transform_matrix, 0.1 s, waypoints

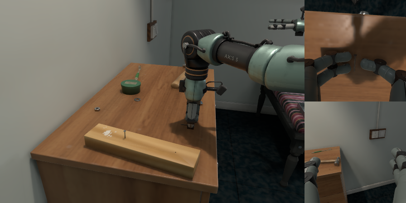R 624 -257 1172, 85 53 -7, 53 -85 1, 126, tips 0 -75 146, 12 74 147, -12 74 147. L 402 402 958, 0 0 -100, -71 70 0, 14, tips 0 17 129, 12 -14 130, -12 -14 130. Camera -17 803 1311, 76 -48 -44, -53 -85 1
right matrix: 0.057 0.530 0.846 0.624 0.043 -0.848 0.529 -0.257 0.997 0.006 -0.071 1.172; gripper: 0.126; thumb: 0.000 -0.075 0.146; index: 0.012 0.074 0.147; middle: -0.012 0.074 0.147
left matrix: -0.704 -0.710 -0.005 0.402 -0.710 0.704 -0.001 0.402 0.004 0.003 -1.000 0.958; gripper: 0.014; thumb: 0.000 0.017 0.129; index: 0.012 -0.014 0.130; middle: -0.012 -0.014 0.130

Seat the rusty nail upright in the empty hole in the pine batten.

right matrix: 0.057 0.530 0.846 0.624 0.043 -0.848 0.529 -0.256 0.997 0.006 -0.071 1.172
left matrix: -0.698 -0.716 0.003 0.406 -0.716 0.698 0.001 0.404 -0.003 -0.001 -1.000 0.952; gripper: 0.015; thumb: 0.000 0.016 0.128; index: 0.012 -0.016 0.130; middle: -0.012 -0.016 0.130
